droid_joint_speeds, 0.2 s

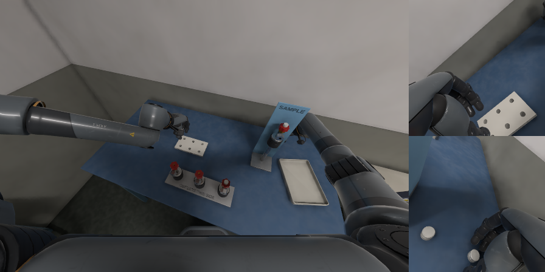R joints 37 44 -26 40 91 -59 -71, 622 -436 16, 0 0 -100, 70 72 0, 35, tips 17 21 124, 26 73 125, 6 72 125, -13 40 67. L joints 90 72 -113 129 33 -41 84, 519 101 213, 0 0 -100, -92 38 0, 27, tips 17 -25 124, 25 -68 124, 6 -69 124, -13 -40 67. Torso joints 799. Base. Head 0 52. Camera 124 0 697, 62 0 -79, 0 -100 0

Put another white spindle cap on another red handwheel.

[-0.04, 0.02, 0.00, 0.09, -0.01, 0.02, 0.06, 0.68, -0.001, 0.018, 0.003, -0.001, -0.010, 0.002, 0.000, -0.018, -0.001, 0.000, 0.000, 0.000, 0.00, 0.00, 0.00, 0.00, 0.00, 0.00, 0.00, 0.72, 0.000, 0.000, 0.000, 0.000, 0.000, 0.000, 0.000, 0.000, 0.000, 0.000, 0.000, 0.000, 0.000, 0.000, 0.000, 0.00, 0.00, 0.00]
